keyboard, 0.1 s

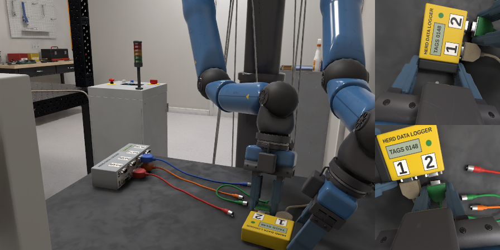R 159 327 562, -12 97 -23, -89 0 46, 30. L 200 325 464, -38 90 19, 46 0 89, 65. Base. Camera 346, 0 26 97, 100 -1 0

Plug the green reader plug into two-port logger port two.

R> x30 L> x10
